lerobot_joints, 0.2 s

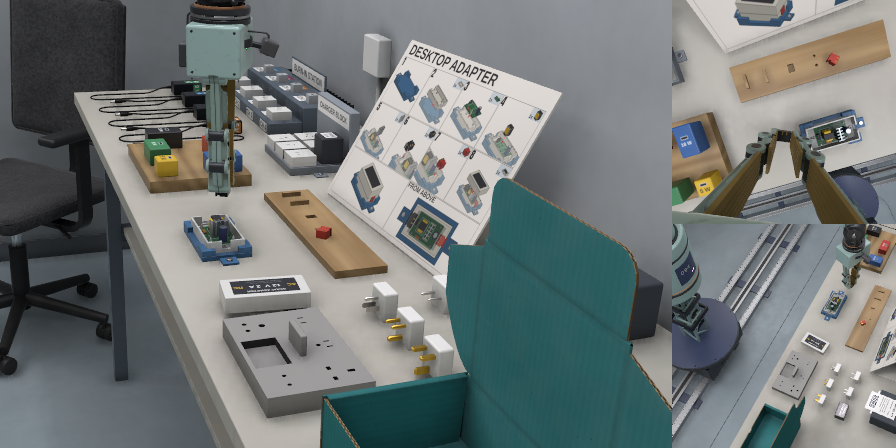R joints -17 55 93 0 32 42, 839 253 76, 0 0 -100, -42 -91 0, 26. Torso joints 228. Camera 493 -1105 525, 35 87 -35, 93 -36 4
{"j1.pos": -17.4, "j2.pos": 55.3, "j3.pos": 92.7, "j4.pos": 0.0, "j5.pos": 31.9, "j6.pos": 42.4, "grip.pos": 15, "t1.pos": 227.8}

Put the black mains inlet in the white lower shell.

{"j1.pos": -16.5, "j2.pos": 54.5, "j3.pos": 95.1, "j4.pos": 0.0, "j5.pos": 30.3, "j6.pos": 62.1, "grip.pos": 9, "t1.pos": 227.8}
